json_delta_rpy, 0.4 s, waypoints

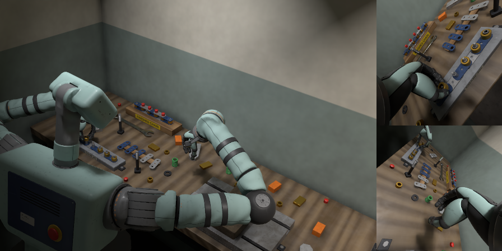R 472 -185 126, 0 0 -100, 58 81 0, 26, tips 13 20 104, 17 59 105, 4 58 105. L 446 256 51, -16 6 -98, -92 36 17, 14, tips 12 -25 105, 18 -52 105, 3 -52 105. Base. Camera -497 -643 942, 75 37 -55, 46 -89 4

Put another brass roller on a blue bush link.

{"right": {"position": {"x": -0.1, "y": 0.0, "z": 0.1}, "rotation": {"roll": 0.1, "pitch": 0.0, "yaw": 0.0}, "thumb": {"thumb_x": -0.1, "thumb_y": 0.1, "thumb_z": 0.0}, "middle": {"middle_x": 0.0, "middle_y": 0.1, "middle_z": 0.0}}, "left": {"position": {"x": 0.0, "y": 0.2, "z": -1.1}, "rotation": {"roll": -0.6, "pitch": -2.3, "yaw": 0.0}, "grip": 0.00, "thumb": {"thumb_x": 0.8, "thumb_y": -7.2, "thumb_z": -1.5}, "index": {"index_x": -0.8, "index_y": 5.3, "index_z": -0.9}, "middle": {"middle_x": 0.5, "middle_y": 2.9, "middle_z": -0.9}}, "base": {"forward": -0.1, "left": 0.0, "turn_left": 0.0}}
